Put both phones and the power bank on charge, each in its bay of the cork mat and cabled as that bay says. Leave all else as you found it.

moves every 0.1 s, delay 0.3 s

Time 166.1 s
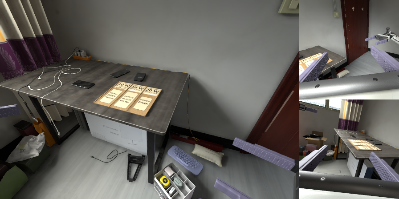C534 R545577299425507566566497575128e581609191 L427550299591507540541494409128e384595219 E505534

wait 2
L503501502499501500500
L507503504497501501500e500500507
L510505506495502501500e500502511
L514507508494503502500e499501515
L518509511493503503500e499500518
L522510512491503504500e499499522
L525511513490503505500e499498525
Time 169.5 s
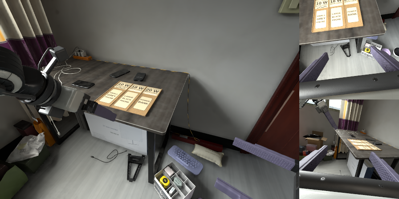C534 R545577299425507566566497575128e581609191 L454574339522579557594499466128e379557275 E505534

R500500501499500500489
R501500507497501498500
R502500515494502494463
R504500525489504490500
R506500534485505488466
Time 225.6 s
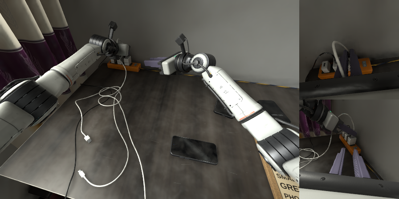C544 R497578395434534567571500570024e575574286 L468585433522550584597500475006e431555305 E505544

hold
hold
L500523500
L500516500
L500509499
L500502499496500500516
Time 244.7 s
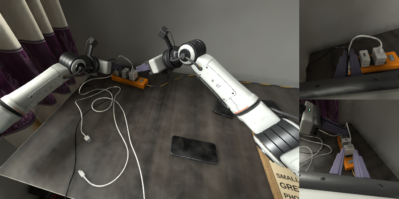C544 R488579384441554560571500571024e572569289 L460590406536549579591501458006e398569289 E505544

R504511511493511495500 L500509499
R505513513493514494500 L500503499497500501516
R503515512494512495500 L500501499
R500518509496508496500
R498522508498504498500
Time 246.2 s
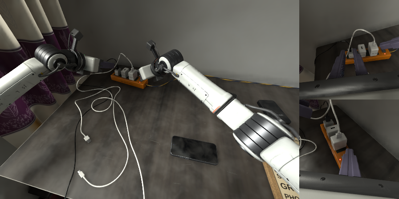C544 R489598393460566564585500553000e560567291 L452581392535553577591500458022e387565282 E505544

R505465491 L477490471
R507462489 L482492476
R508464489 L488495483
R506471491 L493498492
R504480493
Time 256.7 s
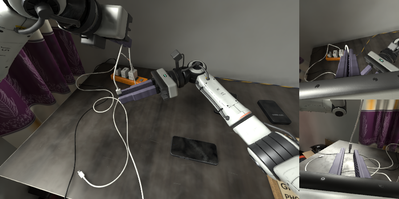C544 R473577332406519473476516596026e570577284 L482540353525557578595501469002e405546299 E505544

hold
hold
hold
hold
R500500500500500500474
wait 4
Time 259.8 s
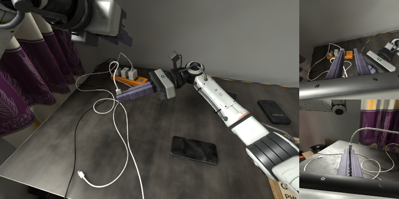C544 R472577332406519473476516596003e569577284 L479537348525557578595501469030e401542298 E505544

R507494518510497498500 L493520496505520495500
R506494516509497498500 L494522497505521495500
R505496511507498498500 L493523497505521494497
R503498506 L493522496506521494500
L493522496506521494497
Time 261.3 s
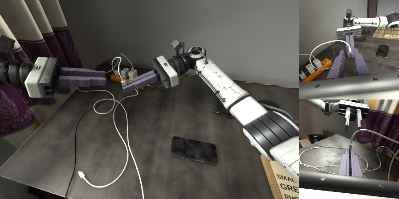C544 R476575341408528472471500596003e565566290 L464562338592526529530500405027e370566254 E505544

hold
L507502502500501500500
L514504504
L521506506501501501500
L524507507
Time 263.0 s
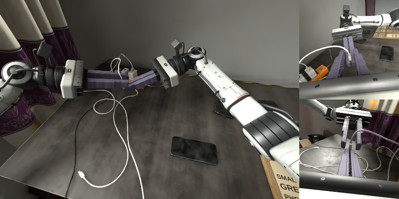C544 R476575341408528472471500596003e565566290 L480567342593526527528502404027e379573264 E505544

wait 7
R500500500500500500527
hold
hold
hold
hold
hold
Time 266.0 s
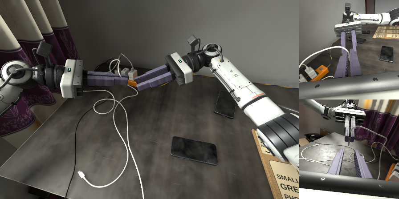C544 R488573346406529481480500598030e573566289 L480566342593526527528502404006e379573264 E505544

R511504509499519500500 L486513526496483504500
R511504509500519500500 L485513527496482504500
R512503509500518499500 L485513527496482504500
R512504509500518499497 L485514526496482504500
R513504509500519499500 L484513526496482504500
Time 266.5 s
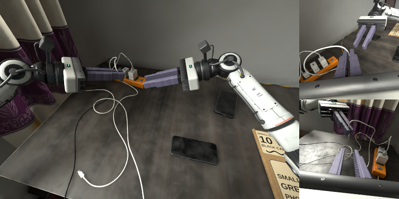C544 R495574351406531514515501599027e588576278 L475568353582533547550499413006e376567264 E505544

R513504508499519499500 L484513526496482504500
R513504508499519499500 L484513526496482504500
R513505508500518499500 L484514527496482504500
R513503508500517499500 L485513527497482504500
R511503507499515499500 L490510528497485504500
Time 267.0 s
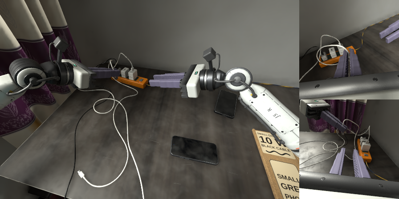C544 R502577356418533546549501587024e600579269 L466575367560542568576498435006e377566267 E505544

R508502505500511499500 L497507528498490503500
R505501503500506500500 L504504530499494501500
R503501502 L511503533500497500500
R501500501500501500500 L514501534
L515500532
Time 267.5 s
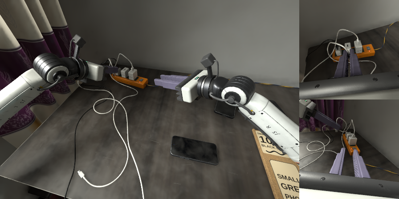C544 R507578359433534566570500571024e602581264 L462581383538549578590500456006e387571276 E505544

L512500526
L509501519
L505501511
L502500505
hold
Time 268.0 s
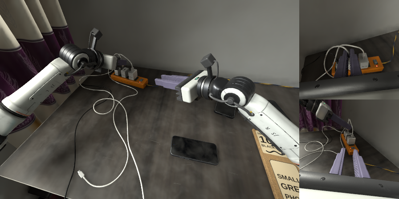C544 R508578359434534567571500570024e601582264 L469581399537550579591500457006e401571288 E505544

hold
L500503499499499500500
L499505499498499499500
L500505499499499496500
L499504500500500493500
L499502500501500491500
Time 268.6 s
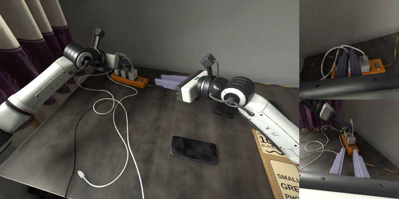C544 R508578359434534567571500570024e601582264 L470582401537550579591500458006e403571290 E505544

L499501500501500490500
L500501500501501494500
L500502500501501498500
L500502501
hold
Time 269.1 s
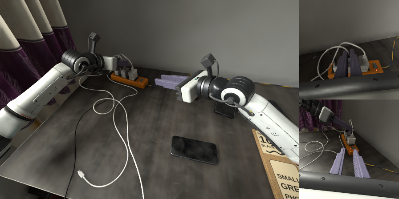C544 R508578359434534567571500570024e601582264 L469584401542545579590488459006e402574287 E505544

L499501499
L498501498
L497502499
L497502499
L497501499
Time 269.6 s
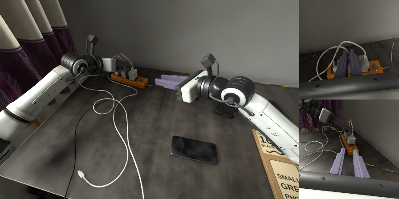C544 R508578359434534567571500570024e601582264 L469584401544543579590486458006e401575286 E505544

L497501499499499501500
L498501499499499505500
L501502500500500509500
L503502501499500509500
L504503501498500508500
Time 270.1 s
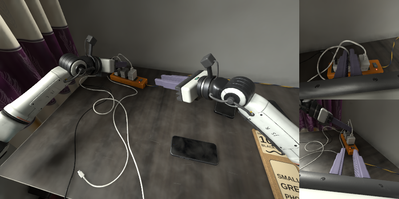C544 R508578359434534567571500570024e601582264 L468585400543543579590486458006e400575285 E505544

L505504501498500506500
L505505501499500504500
L503510501
L502516501
L502521500
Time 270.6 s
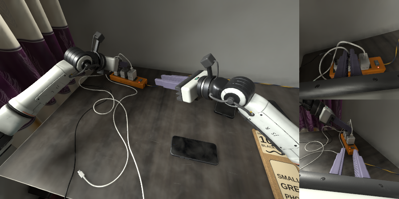C544 R508578359434534567571500570024e601582264 L469585401536551578591499459006e403572289 E505544

L502525500
L501530500
L501534500
L501534500
hold
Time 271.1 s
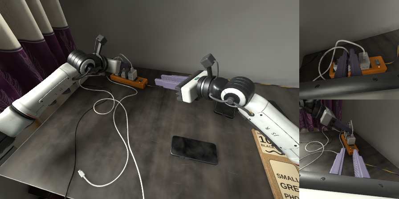C544 R508578359434534567571500570024e601582265 L469586402535549580591501459006e404574289 E505544

hold
L501524501
L500518503
L499510505
L498503509497499501500
L495500517499497500500
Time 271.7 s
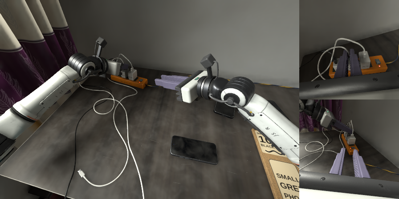C544 R508578359434534567571500570024e601582265 L469588402536548580591501459006e403574289 E505544

L492499524500496500500
L491498529501495500500
L491498530502495500500
L491497531502494500500
L490497531502494500500
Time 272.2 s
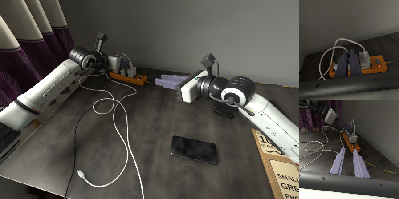C544 R508578359434534567571500570024e601582264 L468587406534551579592500461006e407571292 E505544

L491497530503495500500
L492496529503495500500
L493498524502496500500
L495500518501497500516
L497500510
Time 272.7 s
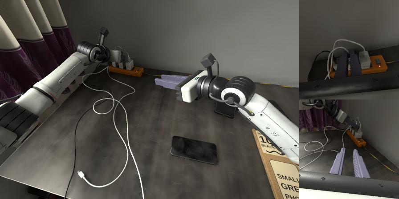C544 R508578359434534567571500570024e601582264 L462587425525549583596501471006e418565299 E505544

hold
L500500500501500499500
L500500500
hold
hold
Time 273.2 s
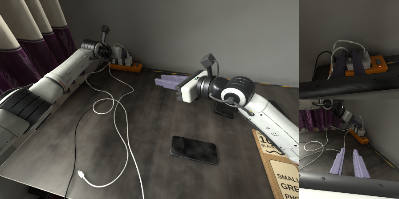C544 R508578359434534567571500570024e601582264 L460587433521548585597502475022e426559303 E505544

hold
L500500499
L499497495
L497493489
L496489483
L495487480
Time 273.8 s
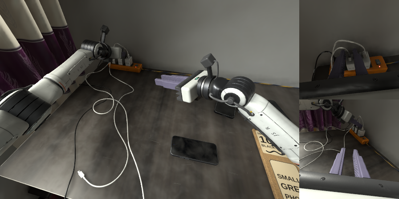C544 R508578359434534567571500570024e601582264 L460587432521548585597501475022e426560302 E505544

L495489482
L497491486
L499495493
L499499498
hold
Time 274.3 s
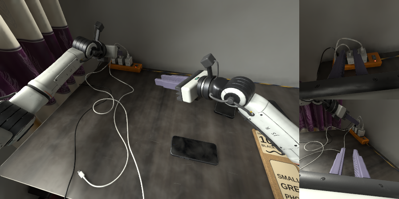C544 R508578359434534567571500570024e601582264 L457581423521547585597501475022e415565298 E505544

hold
R498501492498500498500 L498496493
R496503483496499496505 L496491484
R493506472493499492500 L493485473
R491508463491499489509 L490482463499500500507
R489508455489498488500 L484485456496499501500
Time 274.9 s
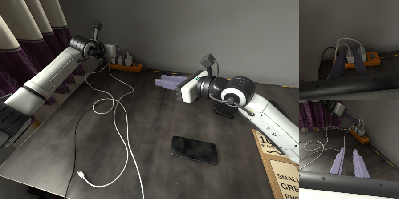C544 R507578358434536566571500570024e601582264 L457580421521548585597501475022e412565296 E505544

R489509452488498488505 L480490453492498502515
R489509451488498487500 L478495452489498502500
R488509450488498486504 L476498451488497502518
R488509450487498486500 L476499452487497502500
R489509450487498487500 L478500456488497502500
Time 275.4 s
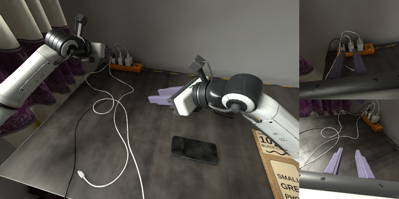C544 R503582337442558557569499572038e600579268 L450572400519552583597501477022e397567288 E505544

R489509450487498487500 L483500466491498501500
R489508449488497487500e472476526 L488500478493499501500
R490507450488497487500e476461528 L494501489
R491507451487498487503e474456527
R491509455488499488500e473460522
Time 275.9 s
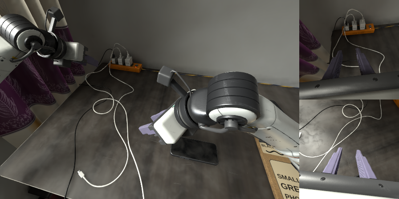C544 R496587310458582539566499575042e588573280 L438571377513568572598500482040e384562280 E505544

R492511461490499490500e475468515
R494517475493499493500e486482508
R495522489496499497503e494499501
R497522498e501508498 L500500500
R498518500
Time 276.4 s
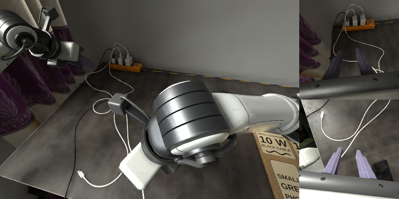C544 R492592284478595520564499577042e574553293 L436571374512570570598500482040e383561279 E505544

R499510501
hold
hold
hold
hold
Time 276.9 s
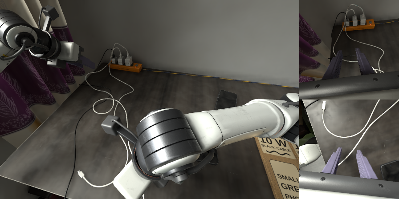C544 R490601282480597516563500577045e573554293 L436571374512571570598500482040e383561279 E505544

hold
R500506500500500500485
R501511501
R501513501
R500511501
R500506500
R500502500
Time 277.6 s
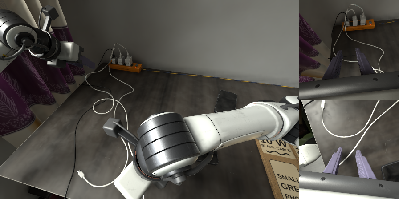C544 R490604282480597516563500577031e574556292 L436571374512571570598500482040e383561279 E505544

hold
R500501500500500500470
hold
hold
hold
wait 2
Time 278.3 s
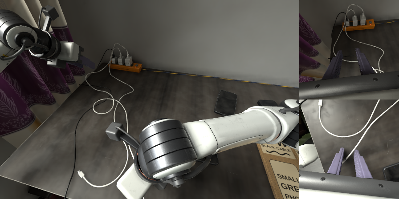C544 R490607282480597516563500577030e575557292 L436571374512570570598500482040e383561279 E505544

hold
hold
hold
hold
R500499501
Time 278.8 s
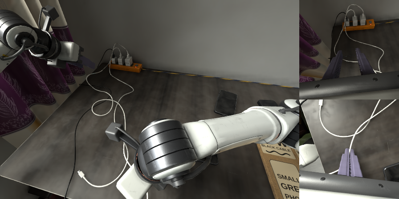C544 R490607282480597516563500577001e574557292 L436571374512570570598500482040e383561279 E505544

R500493505501501500500
R500484510503502501500
R500472517506504503500
R500462523508506505500
R500456526509506505500
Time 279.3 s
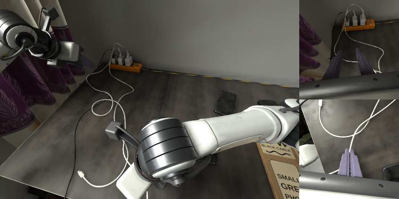C544 R490606283480596517564500577001e574557292 L436571374512571570598500482040e383561279 E505544

R500453527509507505500
R500452528509507505500e505460502
R500452528510507505500e507459501
R500452528510507505500
R501452528509507505500
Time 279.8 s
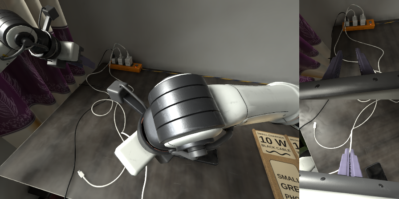C544 R490585295475591533572495570001e576546294 L436571374512570570598500482040e383561279 E505544

R501452528509507505500
R501451528510507505500
R500451528510507505500
R500452528510507506500
R501452528511507506500
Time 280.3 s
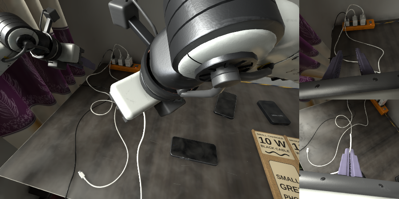C544 R491559310472581551581491558001e578529293 L436572374512571570598500482040e383561279 E505544

R502451528511507506500
R501451528511508506500
R501451528511508506500
R501451528512508506500
R502451528512508506500 L501500500
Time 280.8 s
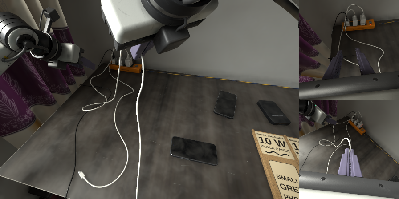C544 R491532326473567569589490545001e577517292 L436572374512571570598500482040e383561279 E505544

R502451528511508506500 L505498497500502499500
R502451528511508506500 L510496494501506499500
R503451528512508506500 L516493489503510498500
R503452527512508506500 L523490485504514497497
R502456524511507505500 L527489483504516497500
